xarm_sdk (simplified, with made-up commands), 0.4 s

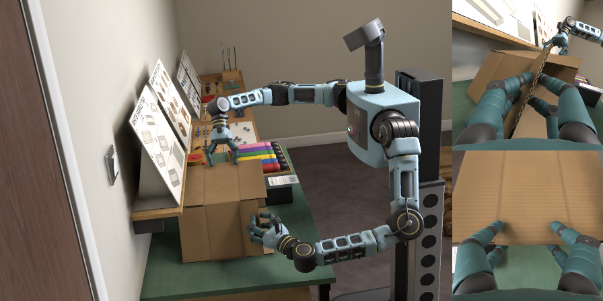R 584 -126 1000, 7 55 -83, 99 -13 0, 71, tips 20 -45 131, 19 43 130, -19 41 132, -19 -42 131. L 537 208 926, 51 -85 16, -86 -48 17, 0, tips 16 16 131, 19 2 127, -19 -17 132, -19 -3 126. Base. Camera 729 1647 1756, -8 -93 -37, -99 13 -11
right.set_servo_cartesian([584.3, -126.0, 999.7, -179.8, -33.5, 82.7])
right.set_gripper_position(541)
right.move_thumb(19.7, -44.6, 130.9)
right.move_index(18.6, 42.7, 130.1)
right.move_middle(-18.6, 40.6, 131.5)
right.move_ring(-18.6, -41.6, 131.4)
left.set_servo_cartesian([537.4, 207.7, 926.3, 47.5, -76.3, 72.7])
left.set_gripper_position(0)
left.move_thumb(16.3, 15.6, 131.1)
left.move_index(18.6, 1.6, 127.3)
left.move_middle(-18.6, -16.7, 132.4)
left.move_ring(-18.6, -2.7, 125.7)
base.move(0.0, 0.0, 0.0)

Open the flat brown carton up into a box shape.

right.set_servo_cartesian([585.5, -111.5, 994.2, -179.7, -32.9, 83.0])
right.set_gripper_position(532)
right.move_thumb(18.1, -44.6, 130.9)
right.move_index(18.6, 41.3, 131.3)
right.move_middle(-18.6, 42.3, 131.3)
right.move_ring(-18.6, -41.9, 131.1)
left.set_servo_cartesian([538.6, 220.9, 928.3, 57.3, -71.0, 64.6])
left.move_thumb(18.3, -6.9, 120.2)
left.move_index(19.6, 25.6, 107.3)
left.move_middle(-17.6, 22.3, 110.4)
left.move_ring(-17.6, -21.7, 112.7)
